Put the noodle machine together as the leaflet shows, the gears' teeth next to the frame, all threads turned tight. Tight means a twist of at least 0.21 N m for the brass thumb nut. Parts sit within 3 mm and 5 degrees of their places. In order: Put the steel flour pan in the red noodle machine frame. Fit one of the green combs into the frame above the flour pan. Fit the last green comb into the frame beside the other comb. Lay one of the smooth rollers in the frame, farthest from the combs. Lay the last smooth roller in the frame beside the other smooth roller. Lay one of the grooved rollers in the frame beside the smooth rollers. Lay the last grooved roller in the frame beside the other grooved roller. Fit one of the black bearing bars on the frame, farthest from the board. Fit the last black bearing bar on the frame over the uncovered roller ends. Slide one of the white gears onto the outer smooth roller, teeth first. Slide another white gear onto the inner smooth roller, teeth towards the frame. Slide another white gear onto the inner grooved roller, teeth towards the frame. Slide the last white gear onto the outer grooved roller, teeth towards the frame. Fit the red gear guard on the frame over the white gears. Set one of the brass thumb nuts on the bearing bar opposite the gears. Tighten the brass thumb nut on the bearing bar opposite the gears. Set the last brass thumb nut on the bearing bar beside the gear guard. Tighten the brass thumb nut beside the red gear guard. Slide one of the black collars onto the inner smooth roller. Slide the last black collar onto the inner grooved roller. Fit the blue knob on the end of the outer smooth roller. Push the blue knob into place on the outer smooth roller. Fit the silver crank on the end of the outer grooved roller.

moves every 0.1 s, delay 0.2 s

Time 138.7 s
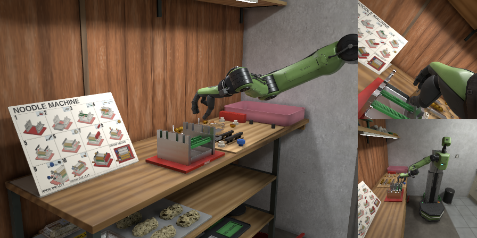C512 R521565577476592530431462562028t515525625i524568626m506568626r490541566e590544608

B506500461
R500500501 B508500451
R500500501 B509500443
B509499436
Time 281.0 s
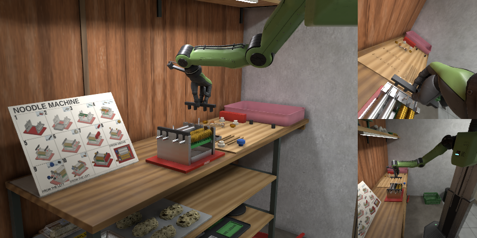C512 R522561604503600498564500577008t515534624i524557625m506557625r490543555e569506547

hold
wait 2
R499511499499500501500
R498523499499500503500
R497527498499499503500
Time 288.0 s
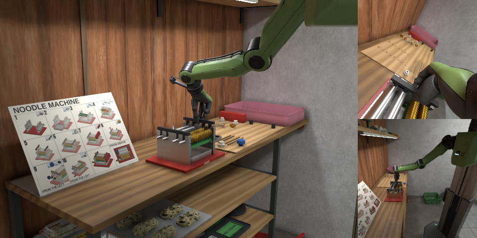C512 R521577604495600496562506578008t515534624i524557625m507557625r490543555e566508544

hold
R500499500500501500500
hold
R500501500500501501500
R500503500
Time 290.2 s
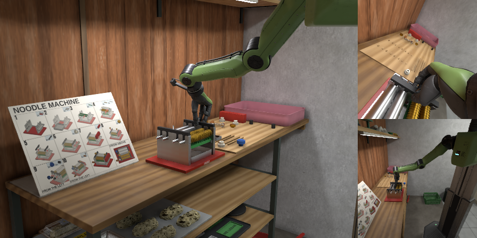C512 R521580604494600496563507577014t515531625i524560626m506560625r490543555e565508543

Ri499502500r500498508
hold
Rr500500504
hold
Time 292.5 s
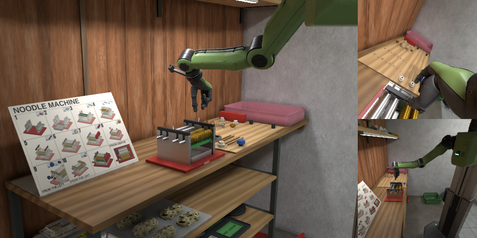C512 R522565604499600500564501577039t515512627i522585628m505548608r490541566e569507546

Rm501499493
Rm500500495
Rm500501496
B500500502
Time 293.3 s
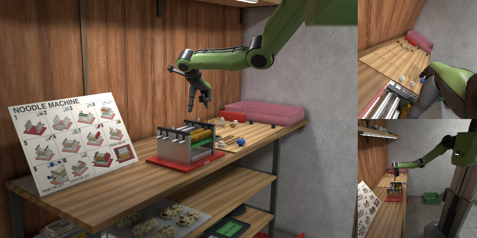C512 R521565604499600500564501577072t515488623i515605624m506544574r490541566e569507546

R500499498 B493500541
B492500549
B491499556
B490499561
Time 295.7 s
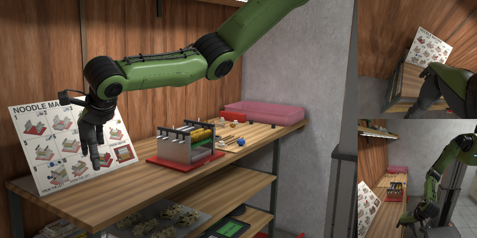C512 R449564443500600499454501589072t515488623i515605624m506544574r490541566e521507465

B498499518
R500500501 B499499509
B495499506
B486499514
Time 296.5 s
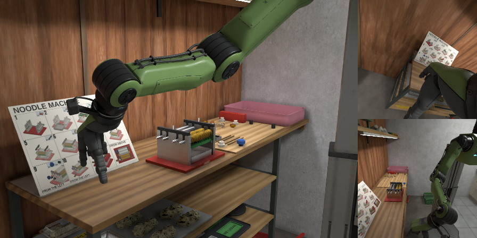C512 R456565427500600500443500582072t515488623i515605624m506544574r490541566e524507458

B437497560
R500501500 B437496562
B441497558
B449497551
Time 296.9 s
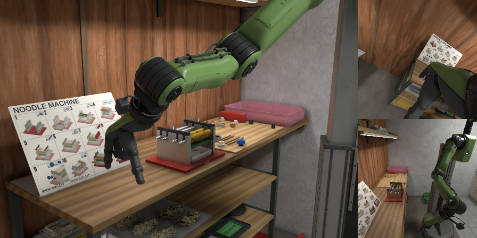C512 R471564423500600499432501573072t515488623i515605624m506544574r490541566e534507463

B459498540
R499501498 B471499529
R498501498 B485499513
R498502498 B494499501
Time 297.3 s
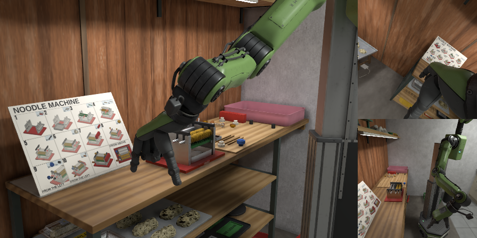C512 R488564420500600499420501560072t515488623i515605624m506544574r490541566e543507469

B495499489
B490500478
R500499502 B483500465
B476500453
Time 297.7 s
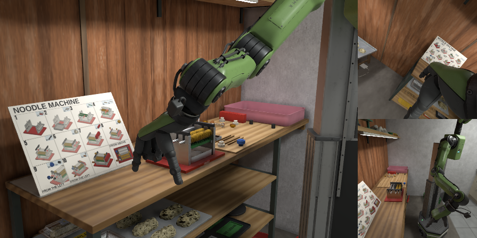C512 R488565424500600500421500561072t515488623i515605624m506544574r490541566e544507473

R499498505 B470501441
B467502430
R500500501500500500500 B464502422
B461503418
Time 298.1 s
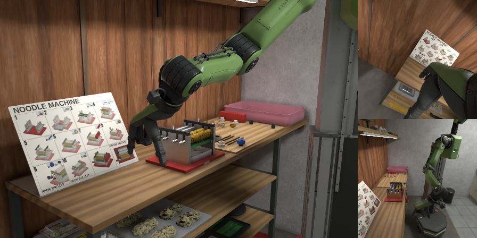C512 R479565456500600500429500571072t515488623i515605624m506544574r490541566e541507494

R501499500 B459504414
B458504412
B459504416
B460504419
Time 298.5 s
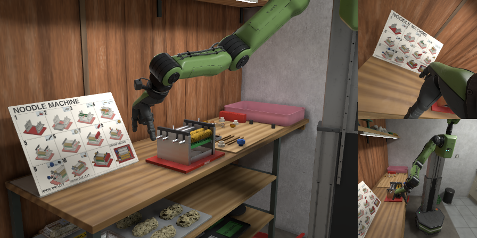C512 R474565512500600500447500585072t515488623i515605624m506544574r490541566e543507533

B461504423
B464503429
B468503439
R501500499 B473503447
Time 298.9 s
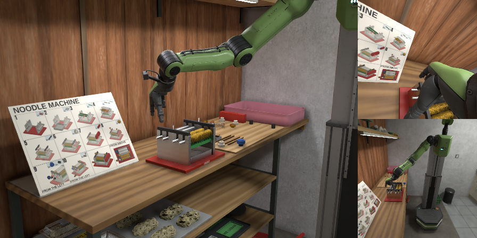C512 R482565567500600500468500595072t515488623i515605624m506544574r490541566e554507573

R500500498 B478502458
R500500497 B484502471
B490502483
B496501493
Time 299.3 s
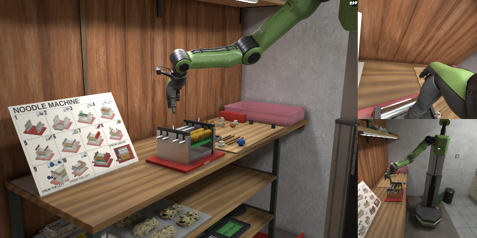C512 R493565599500600499482501598072t515488623i515605624m506544574r490541566e568507598

R499500498
hold
hold
hold
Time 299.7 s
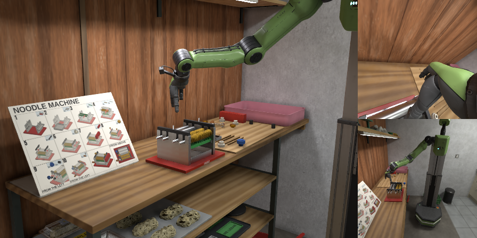C512 R496565605500600499485501599072t515488623i515605624m506544574r490541566e571507603

hold
R498505512502492501500t500513502i500492502 B500500500
R496512524505483501500t500516502i500489502
R495515534508474500500t500514501i500488501
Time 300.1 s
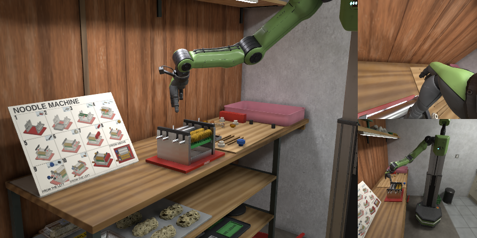C512 R496565606499600500484500599071t515488623i515605624m506544574r490541566e571507603

R495515539510468500500t500509500i500489500
R496514541512462500500t500509499i500490499
R498512539514458499500t500510500i500490500
R501508533516455497500t500511500i500488500
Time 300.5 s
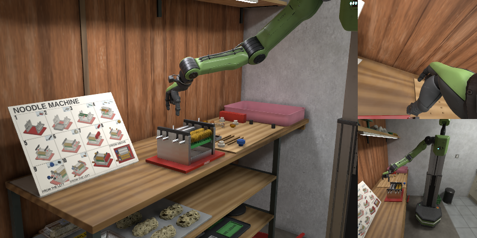C512 R494570619498600509452491587047t515505625i515590626m506544574r490541566e577508614

R505506527517454496500t500510500i500488500
R509505519517453495500t500508500i500493500
R514505512516453494500t500502500i500495500
R519505505515454494500t500503500i500496500
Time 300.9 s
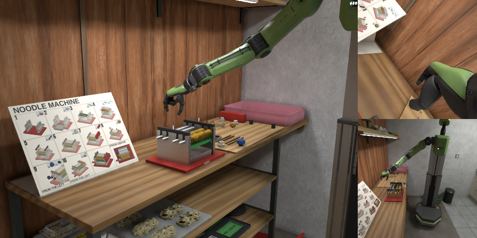C512 R494574635489595530407480529025t515519625i515574625m506544574r490541566e586503631

R524505500514454494500t501504499i501494499
R530505496512454493500t501517496i502483496m500500497r500500498
R535505493511455493500t500501500i500501500m499500500r500499500
R538505491508458493500i499506501m500500501
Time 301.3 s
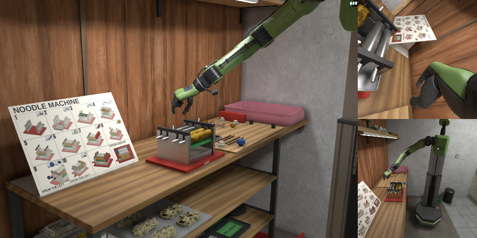C512 R502576638473589538409490459016t515524624i516568625m506544574r490541566e592492645

R539504490506461494500r500500501
R537502491503467494500
R534501492502473495500
R528500493501479495500
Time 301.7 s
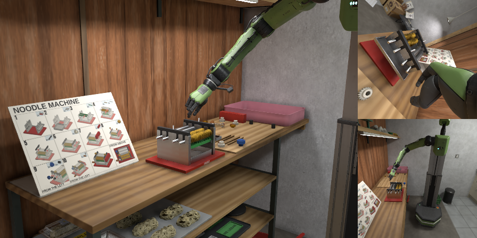C512 R517578634460587528448504414017t515524624i515570625m506544574r490540566e594481652

R522499495500484496500
R512499497500491498500
R504500499
hold
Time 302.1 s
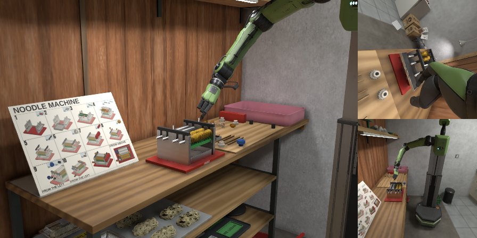C512 R528578631459589518475508403018t515524624i515570625m506544574r490540566e593474654

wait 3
R500498500
R500497500
hold
hold
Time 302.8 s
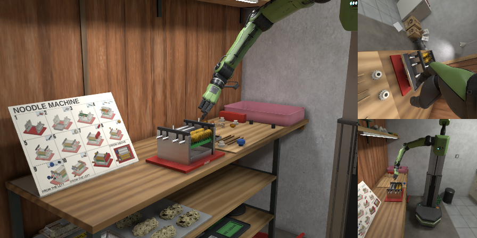C512 R528578631459590517476508403018t515524624i515570625m506544574r490540566e593474655

hold
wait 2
R502505501499505501500
R504512502499510502500
R506520504499514503500
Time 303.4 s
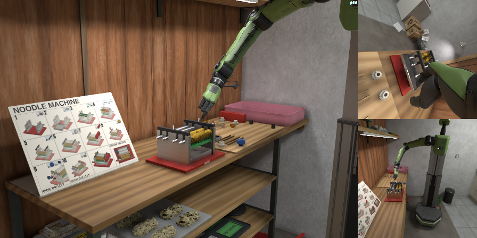C512 R528578631459590518475508403018t515524624i515570625m506544574r490540566e593473655

R506526506498516503500
R508532507497516503500
R508535507497514503500
R506531504498511502500
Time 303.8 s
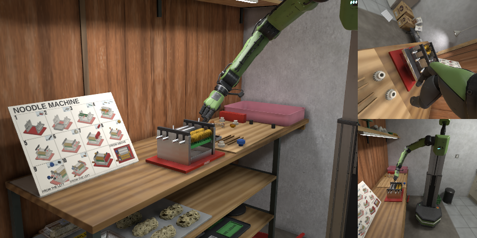C512 R531587633460589524455504411018t515524624i515570625m506544574r490540566e601484654

R504525502499509502500
R502521501499508501500
R500519500500508500500
R499516499500507500500
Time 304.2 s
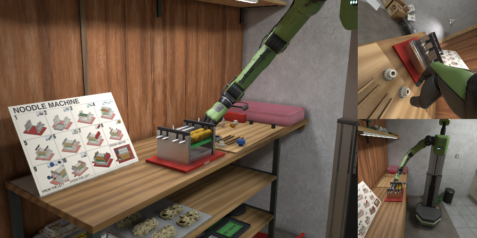C512 R533600635462588527442500419018t515524624i515570625m506544574r490540566e609498647

R500513499500506500500
R500507499
hold
R500500500
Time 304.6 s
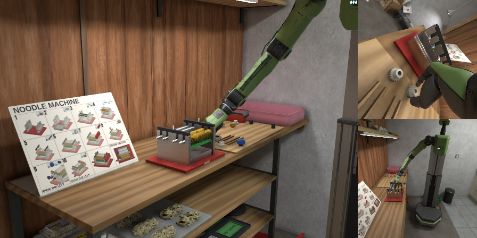C512 R533606635464588530434499425018t515524624i515570625m506544574r490540566e610506641

Rt500505500i500497500
Rt500506500i500496500
Rt500506500i500496500
Rt500505500i500496500
Rt500504500i500496500
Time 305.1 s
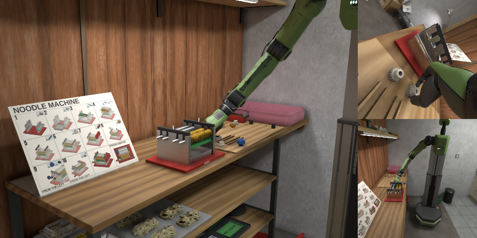C512 R533606635464588531434500425015t515526625i515569625m506544574r490540566e610506640

Rt500504500i500496500
Rt500503499i500497499
Rt501509497i501491497m500500498r500500498
Rt501515494i502485495m500500497r500500497
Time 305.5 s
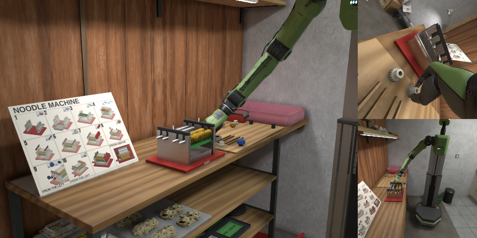C512 R533606635464588531434500425007t515532625i515565626m506544574r490540566e610506640

Rt501517494i502485495m500500497r500500497
Ri503484495m500500497r500500497
Rt501515495m500500497r500500497
Rm500500497r500500497
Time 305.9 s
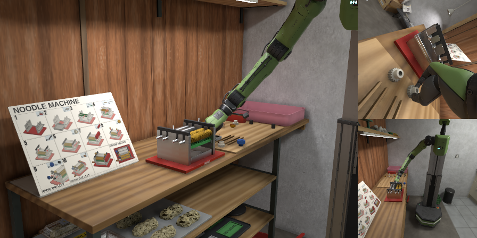C512 R533606635464588531434500425005t515534624i515563625m506544572r490540563e610506640

Rm500500497r500500497
hold
R500497500500499500500m500500497r500501497
R500484501500494500500
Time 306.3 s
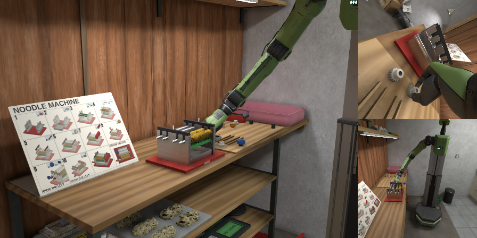C512 R533606635464588531434500425005t515533624i516563625m507544568r490540559e610506640

R501470502500486500500m500500497
R502457503500477500500r500501499
R502452503500470500500
R501451502498467498500t502515495m500501499r500502499
